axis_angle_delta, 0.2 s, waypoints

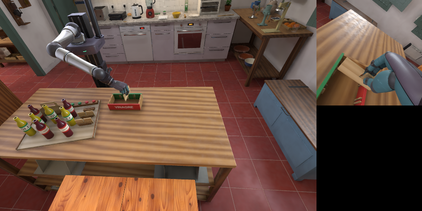R 498 485 149, -7 12 -99, 10 99 12, 0, tips 16 41 124, 24 54 125, 7 53 126, -10 43 56, -22 41 51. Base. Camera 1362 845 860, -71 -10 -69, -7 100 -7

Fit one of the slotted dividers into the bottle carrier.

position: -0.7 3.2 -1.7; rotation: 0.14 0.02 0.99 4.5; thumb: 0.7 4.7 -3.3; index: -0.6 -2.5 -1.4; middle: -0.3 -2.8 -2.1; ring: 0.0 0.0 0.0; little: 0.0 0.0 0.0
base: 0.0 0.0 0.0
